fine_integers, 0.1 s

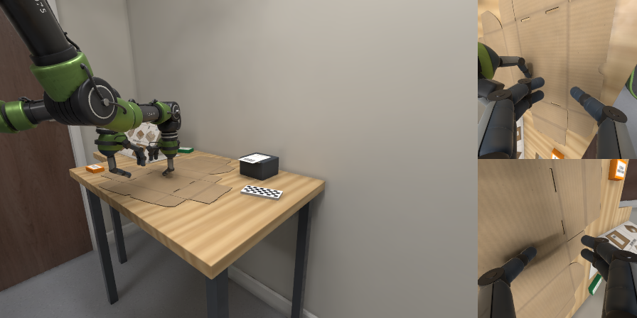R 589 -45 43, 17 61 -78, 19 75 63, 68, tips 0 -41 145, 12 44 146, -12 44 146. L 443 -68 79, 49 -11 -86, -84 19 -50, 40, tips 0 29 145, 12 -28 146, -12 -28 146. Base. Camera -103 -700 325, 88 39 -28, 40 -92 0
58906,-4464,4272,3600,28510,10064,6785,0,-4083,14453,1151,4411,14620,-1151,4411,14620,44278,-6772,7949,-17232,21476,-5796,3958,0,2877,14540,1151,-2791,14641,-1152,-2790,14641,0,0,0

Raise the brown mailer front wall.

58344,-4468,2545,3655,28506,10381,10419,0,-7775,13947,1152,4455,14593,-1152,4455,14593,44470,-6852,7796,-17242,21488,-5778,3961,0,2831,14523,1151,-2733,14663,-1152,-2733,14663,-3,-8,0
